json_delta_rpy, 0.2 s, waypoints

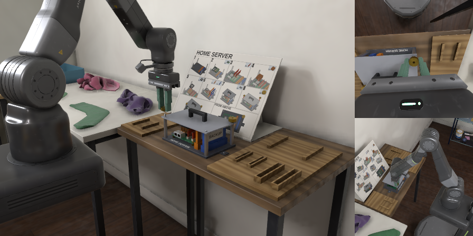R 485 70 121, 0 0 -100, -10 100 0, 25. Base. Camera -114 -820 446, 56 76 -32, 80 -60 -2

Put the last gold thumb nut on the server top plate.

{"arm": {"position": {"x": 0.4, "y": -0.6, "z": -5.5}, "grip": 0.18}, "base": {"forward": -0.1, "left": 0.1, "turn_left": 0.0}}
